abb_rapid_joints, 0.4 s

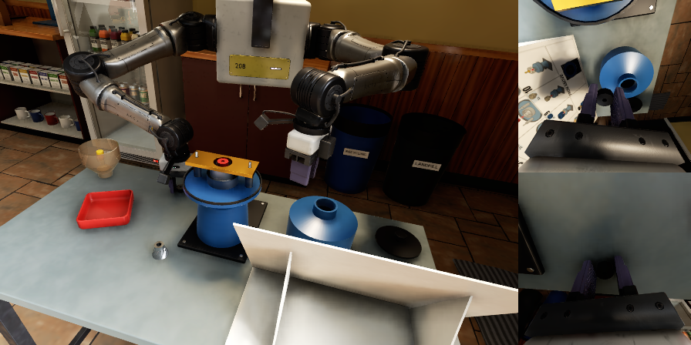R joints 70 47 -99 112 68 -74 -115, 436 -205 17, 0 0 -100, 9 -100 0, 32. L joints 92 22 -93 73 92 -89 110, 630 118 220, 0 0 -100, -86 51 0, 24. Torso joints 250. Camera 1156 25 552, -84 0 -54, -4 100 6
T_ROB_R: MoveAbsJ [70.5,46.7,-99.0,112.4,68.0,-74.1,-115.2], vmax, fine, tool0;
T_ROB_R: g_MoveTo 31.9;
T_ROB_L: MoveAbsJ [91.9,22.4,-92.6,72.7,92.4,-88.5,109.7], vmax, fine, tool0;
T_ROB_L: g_MoveTo 23.9;
Set_torso [249.9];

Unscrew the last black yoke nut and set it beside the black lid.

T_ROB_R: MoveAbsJ [70.5,46.7,-99.0,112.4,68.1,-74.2,-115.2], vmax, fine, tool0;
T_ROB_L: MoveAbsJ [87.0,29.5,-93.2,69.1,89.2,-84.4,62.6], vmax, fine, tool0;
T_ROB_L: g_MoveTo 14.3;
